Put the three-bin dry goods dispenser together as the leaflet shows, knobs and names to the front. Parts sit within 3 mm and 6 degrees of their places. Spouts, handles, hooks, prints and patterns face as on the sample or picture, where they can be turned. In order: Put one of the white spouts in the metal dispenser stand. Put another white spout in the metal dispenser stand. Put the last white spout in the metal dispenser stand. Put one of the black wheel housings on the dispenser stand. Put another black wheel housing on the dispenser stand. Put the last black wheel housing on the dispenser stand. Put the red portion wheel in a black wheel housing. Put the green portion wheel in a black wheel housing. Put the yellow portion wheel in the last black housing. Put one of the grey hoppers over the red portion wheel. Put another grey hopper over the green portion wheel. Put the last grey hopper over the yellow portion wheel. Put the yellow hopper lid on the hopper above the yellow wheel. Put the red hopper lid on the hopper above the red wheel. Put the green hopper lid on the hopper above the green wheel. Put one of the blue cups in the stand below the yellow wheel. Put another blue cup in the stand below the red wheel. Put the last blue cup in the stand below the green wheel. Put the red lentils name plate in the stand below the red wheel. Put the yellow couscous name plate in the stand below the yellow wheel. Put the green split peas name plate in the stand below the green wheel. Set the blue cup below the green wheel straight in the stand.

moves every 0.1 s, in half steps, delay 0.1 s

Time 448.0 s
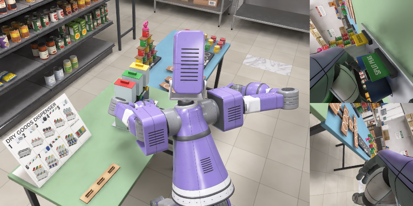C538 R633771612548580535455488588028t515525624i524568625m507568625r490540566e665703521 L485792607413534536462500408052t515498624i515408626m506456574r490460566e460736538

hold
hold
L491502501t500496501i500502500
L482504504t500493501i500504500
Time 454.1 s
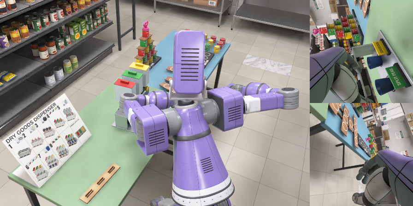C538 R633771612548580535455488588028t515525624i524568625m507568625r490540566e665703521 L503771599416554503496500400044t515494624i515413626m506457574r490460566e474731546

L512444497500484493500e518416522
L508464497500490496500e515444512
L503482501e508474505
Le504490502
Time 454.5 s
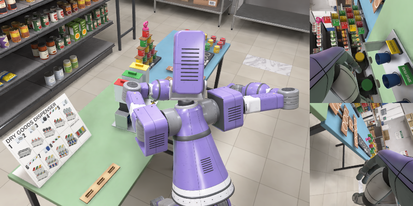C538 R633771612548580535455488588028t515525624i524568625m507568625r490540566e665703521 L505763598418557497504500400044t515494624i515413626m506457574r490460566e477718550

hold
hold
hold
hold
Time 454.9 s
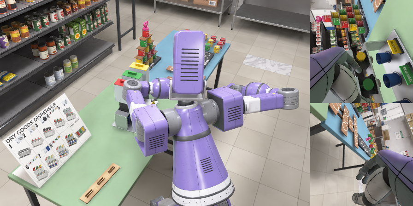C538 R633771612548580535455488588028t515525624i524568625m507568625r490540566e665704521 L505763598418557496504500400044t515494624i515413626m506457574r490460566e477717550

hold
hold
hold
hold
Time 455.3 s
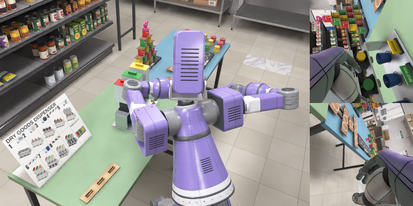C538 R633771612548580535455488588028t515525624i524568625m507568625r490540566e665704521 L505763598418557497504500400044t515494624i515413626m506457574r490460566e477717550

hold
hold
hold
hold
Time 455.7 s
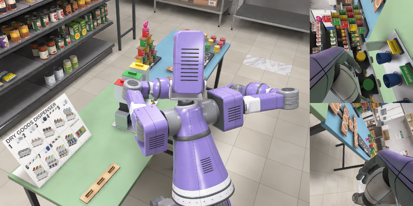C538 R633771612548580535455488588028t515525624i524568625m507568625r490540566e665704521 L505763598418557497504500400044t515494624i515413626m506457574r490460566e477717550

done
